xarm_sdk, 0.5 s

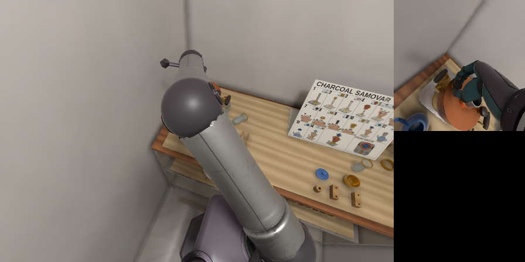R 569 409 256, -1 0 -100, 98 20 -1, 19, tips 15 30 124, 24 64 125, 6 64 125, -10 40 60, -21 39 54. Base. Camera 5 180 857, 48 18 -86, 35 -94 0
arm.set_servo_cartesian([568.7, 408.9, 255.7, -179.2, -0.3, 101.8])
arm.set_gripper_position(168)
arm.move_thumb(15.3, 29.6, 123.9)
arm.move_index(24.0, 63.6, 125.3)
arm.move_middle(6.1, 63.7, 125.2)
arm.move_ring(-9.8, 40.4, 59.9)
arm.move_little(-20.7, 39.1, 54.2)
base.move(0.0, 0.0, 0.0)

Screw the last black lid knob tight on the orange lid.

arm.set_servo_cartesian([568.3, 409.7, 257.2, -180.4, 0.1, 66.1])
arm.set_gripper_position(35)
arm.move_thumb(17.1, 48.8, 117.8)
arm.move_index(22.4, 52.9, 121.6)
arm.move_middle(5.4, 53.4, 120.9)
arm.move_ring(-10.2, 41.9, 56.3)
arm.move_little(-21.1, 40.6, 51.4)
base.move(0.0, -0.3, 0.0)
